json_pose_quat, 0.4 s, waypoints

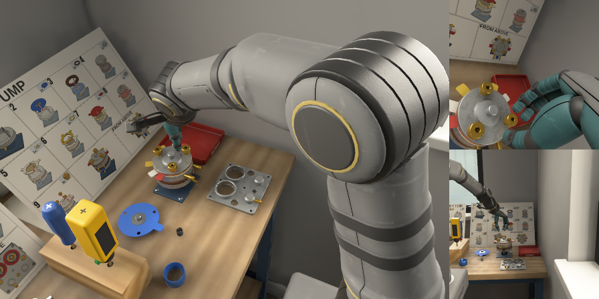R 469 -222 163, -1 2 -100, 60 -80 -2, 22, tips 13 22 104, 20 57 105, 5 56 105. Base. Camera 143 204 638, 33 -64 -69, -90 -43 -3
{"arm": {"position": [0.469, -0.222, 0.163], "rotation": [0.010, -0.948, -0.319, 0.002], "gripper": 0.022, "thumb": [0.013, 0.022, 0.104], "index": [0.020, 0.057, 0.105], "middle": [0.005, 0.056, 0.105]}, "base": [0.000, 0.000, 0.000]}

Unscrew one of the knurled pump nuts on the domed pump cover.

{"arm": {"position": [0.477, -0.215, 0.151], "rotation": [0.001, -0.987, 0.161, -0.001], "gripper": 0.021, "thumb": [0.013, 0.022, 0.105], "index": [0.020, 0.056, 0.105], "middle": [0.005, 0.057, 0.105]}}
